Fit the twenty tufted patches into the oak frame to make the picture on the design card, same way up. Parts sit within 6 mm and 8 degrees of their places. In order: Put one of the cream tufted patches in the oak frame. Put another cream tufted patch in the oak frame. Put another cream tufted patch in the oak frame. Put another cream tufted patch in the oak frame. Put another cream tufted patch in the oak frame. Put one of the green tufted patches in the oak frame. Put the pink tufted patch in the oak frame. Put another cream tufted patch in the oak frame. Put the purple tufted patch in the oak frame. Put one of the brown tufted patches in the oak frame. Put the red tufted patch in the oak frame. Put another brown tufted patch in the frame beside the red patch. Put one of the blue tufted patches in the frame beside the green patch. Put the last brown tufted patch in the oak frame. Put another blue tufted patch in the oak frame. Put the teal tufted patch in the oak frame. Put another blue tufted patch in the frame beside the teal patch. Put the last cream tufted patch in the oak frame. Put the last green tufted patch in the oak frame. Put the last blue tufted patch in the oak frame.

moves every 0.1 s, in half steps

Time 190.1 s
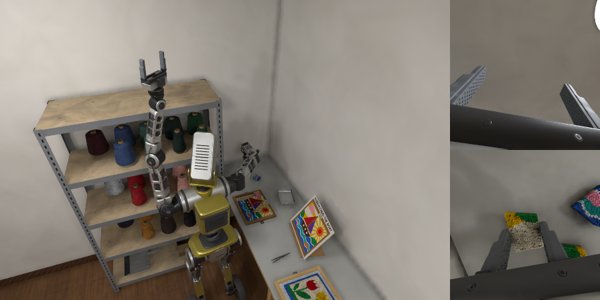C535 R547855694522597507532500405042e545780622 L427576526508400494453501411110e410701519

R498468468498448500500
R497468454500434502500
R498474443500428502500
R496486436498424500500
R493496432498420500500
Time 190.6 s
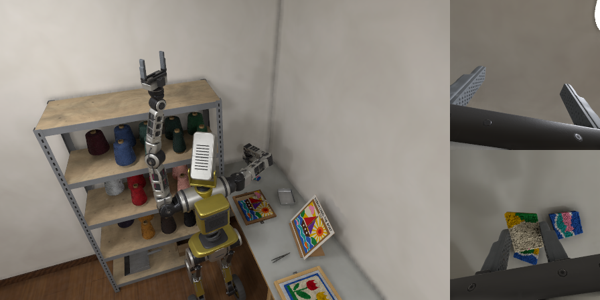C535 R546848681513597518581500441042e567774607 L427576526508400494453501411110e410701519

R493500430500420500500
R495502428500422500500
R495502428498422500500
R493500428498420502500
R494500426498420502500
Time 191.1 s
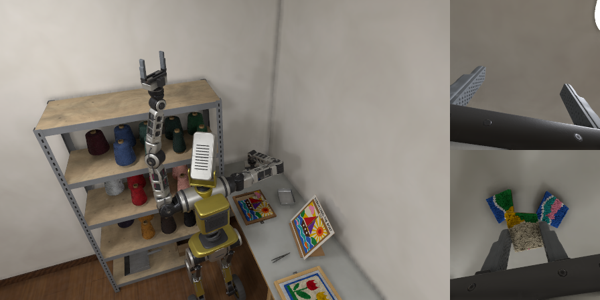C535 R545848661497597523599500514042e581775588 L427576526508400494453501411110e410701519

R496502425498422500500e529510436
R494502426500422500500
R494500426500420500500
R496500425498420500500
R496500425498420500500
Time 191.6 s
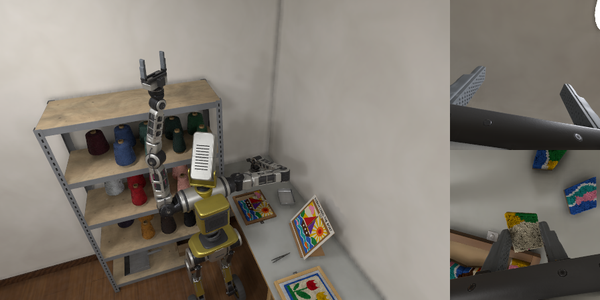C535 R543848640482597514562500578042e587776571 L427576526508400494453501411110e410701519

R496500423500420500500e509506451
R498506423500420500500e508506456
R499512427500422500500e506500464
R500518437500428500500e502496477
R498524447498438500500e502496487
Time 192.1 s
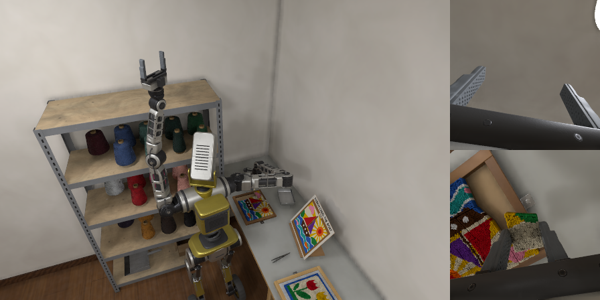C535 R543850620477597499493499600042e589776560 L427576526508400494453501411110e411701518

R499524464498454500500e500498498
R501518482500470500500
R501510492500484500500
hold
hold
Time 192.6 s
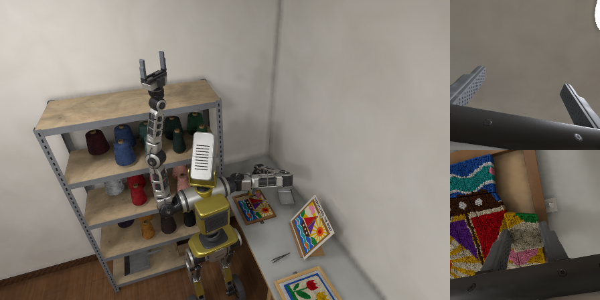C535 R543854614478597492468500595042e589776560 L427576526508400494453501412110e411701519

R502514502
R502524502498502500500
R504522499
R506516499498502498500
R504514497485500495500
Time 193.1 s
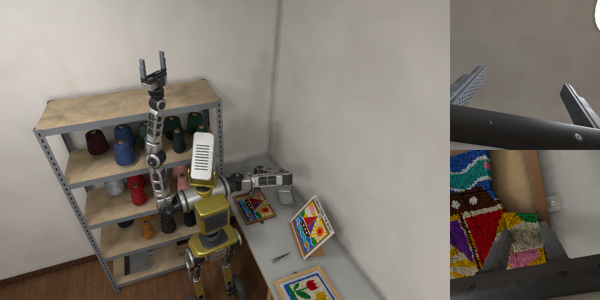C535 R543859614479597491469502595042e589775563 L427576526508400495453501411110e411701519

R500512502472500491500
R501508504476500490500
R500504502487500494500
hold
hold
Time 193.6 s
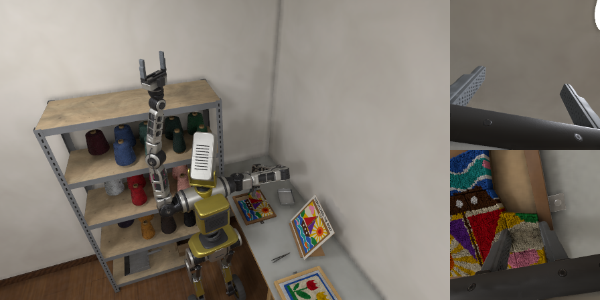C535 R543861615484595475469519593042e586775574 L427576526508400494453501411110e411701519

hold
R500500500500500500514
R500500500500500500510
hold
R500502500
hold
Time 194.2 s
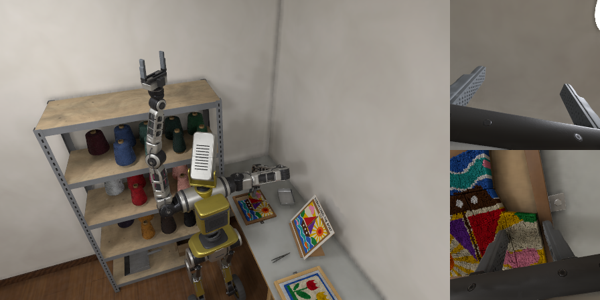C535 R544861615484596475469519593052e586775574 L427576526508400494453501411110e411701519

hold
R499480506520500507500
R496460513537500511516e517506415
R496452521527500505500e510508445
R493456540511502496500
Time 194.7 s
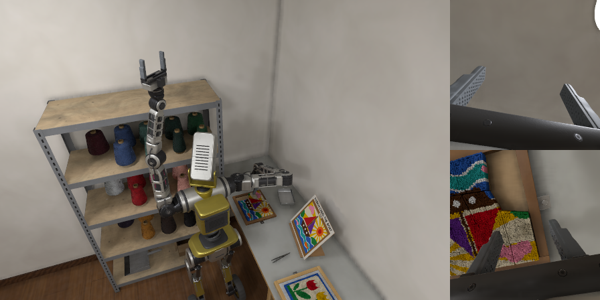C535 R543852618480598493469500595068e589776563 L427576525508400494453501412110e411701519

R488466576504504491500
R483476607502504489500
R480488620502504489500
R480500624504506487500
R482518621504506487500
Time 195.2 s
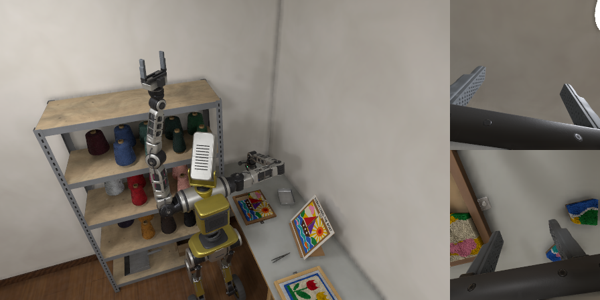C535 R538849649490599497473501596068e581775588 L427576526508400495453501411110e411701519

R481532617504504487500
R484540603506504487500e429500588
R487540584504504489500e434502571
R492532556505502493500e452506546
R498528531503502495500
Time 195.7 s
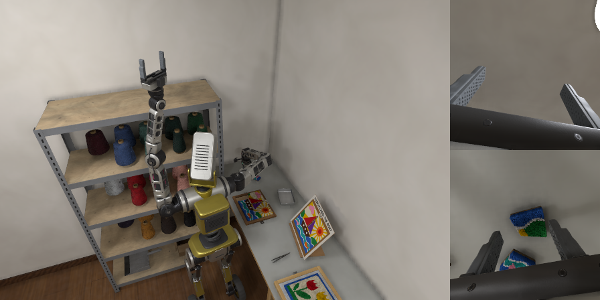C535 R534858671499600499476500597068e563776610 L426576526508400495453501411110e410701519

R503516514
hold
hold
hold
hold
R500512500500498500496
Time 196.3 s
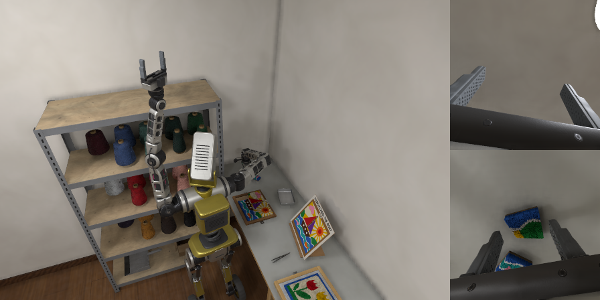C535 R535859672500600500477500597068e562777612 L427576526508400494453501411110e410701519

R500522498
R500520498
R500512500
hold
R500502500
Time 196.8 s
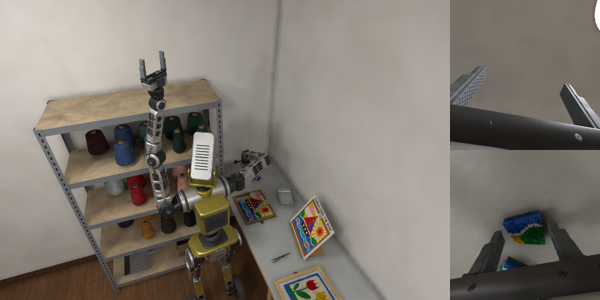C535 R534863672500600500476500597064e561778612 L427576526508400494453501411110e410701519

R500500500500500500482
R500500500
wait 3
R500500500500500500495
hold
hold
R500472500
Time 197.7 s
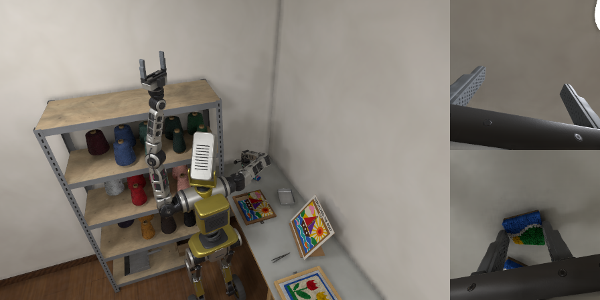C535 R535864672500600500476500597049e561778612 L427576526508400494453501411110e410701519

R500444498
R499442486
R498454468500498500500
R499462437
R497470409500496500500
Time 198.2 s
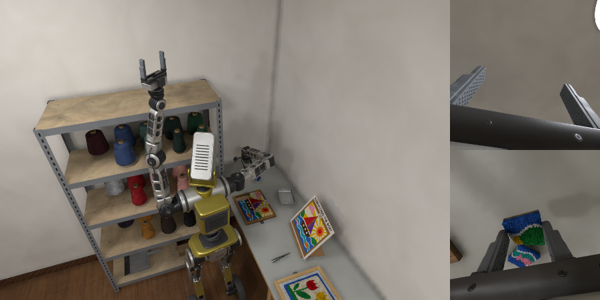C535 R534850664500600500475500597049e569774605 L427576526508400495453501411110e410701519

R496484393
R496496389498496500500
R495502387498496500500
R495502387498496500500
R495500387498496500500
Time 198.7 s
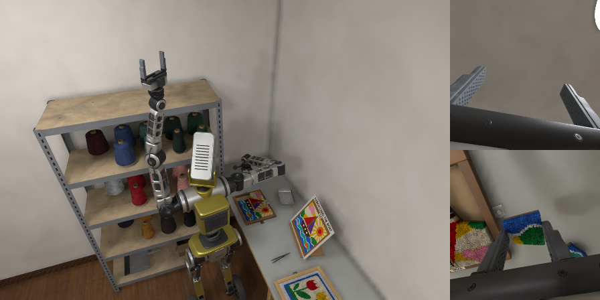C535 R533848634500600501471499596049e583775584 L427576526508400494453501411110e410701519

R496502391498496500500e527510428
R497514405498496500500e519510437
R496524423498496500500
R498528447
R499524472
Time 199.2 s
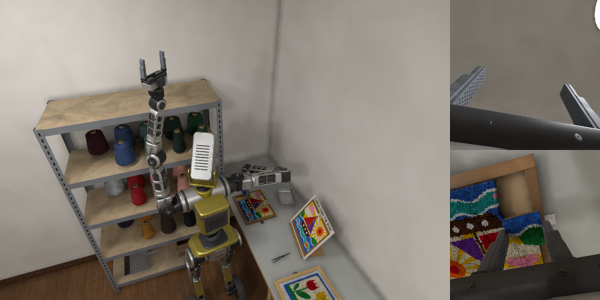C535 R532852611500600500468500595049e587776570 L427576526508400494453501411110e411701519

R500514488
hold
hold
hold
R500512502500498500500
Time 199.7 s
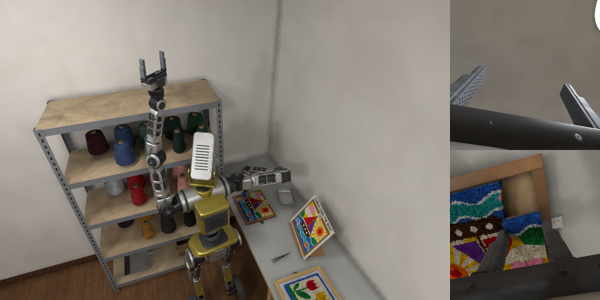C535 R532854609500600500468500595049e588776569 L427576526508400494453501411110e411701519

R500524502498496500500
R502524502
R504518499
R502514500491500498500
R500512502482500493500
